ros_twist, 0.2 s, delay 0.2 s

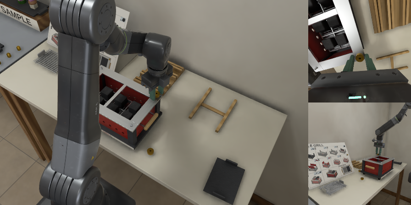R 510 23 156, 0 0 -100, 98 -20 0, 33. Base. Camera -95 -343 984, 53 33 -78, 55 -84 2

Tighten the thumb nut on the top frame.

twist: {linear: {x: 0.000, y: 0.000, z: 0.000}, angular: {x: 0.01, y: 0.01, z: 2.00}}
gripper: {position: 0.033}
cmd_vel: {linear: {x: 0.000, y: 0.000}, angular: {z: 0.00}}
